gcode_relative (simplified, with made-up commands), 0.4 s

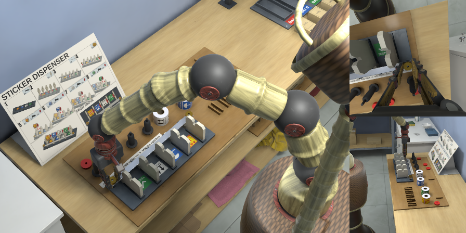R 585 274 73, 0 0 -100, 28 96 0, 26. Base. Camera -102 821 1492, 38 -49 -79, -80 -60 -1

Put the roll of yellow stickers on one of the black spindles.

G91 G1 X0.3 Y-0.2 Z3.2 A0.1 B-0.1 C-0.3 S39.8
